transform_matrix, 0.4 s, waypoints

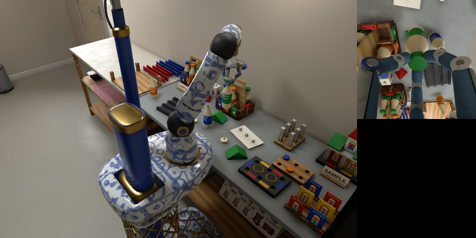R 482 131 297, -1 1 -100, -83 56 1, 22, tips 0 -18 145, 19 10 146, -15 10 145. Base. Camera -424 -647 947, 47 64 -60, 79 -61 -4
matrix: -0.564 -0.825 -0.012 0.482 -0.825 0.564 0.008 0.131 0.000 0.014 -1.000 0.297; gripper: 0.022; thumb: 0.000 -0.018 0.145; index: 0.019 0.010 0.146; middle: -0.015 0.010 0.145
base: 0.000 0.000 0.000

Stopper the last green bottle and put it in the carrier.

matrix: -0.646 -0.764 -0.001 0.613 -0.764 0.646 0.002 0.148 -0.001 0.002 -1.000 0.249; gripper: 0.007; thumb: 0.000 0.002 0.134; index: -0.008 -0.005 0.129; middle: 0.009 -0.005 0.129
